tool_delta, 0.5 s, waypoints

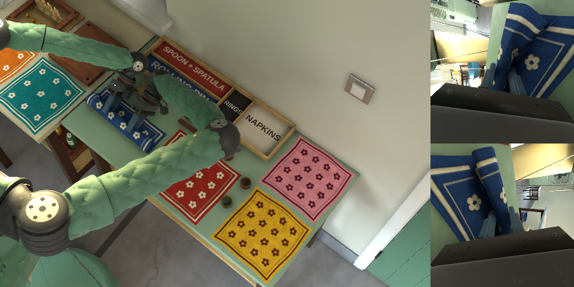R -304 1777 1008, -53 56 -63, -36 -83 -43, 29. L -399 1776 1088, -53 56 -63, 36 83 43, 29. Base. Camera 1809, 0 88 47, 100 0 0

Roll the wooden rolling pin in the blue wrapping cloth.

R504505497500500500514 L500500500500500500490
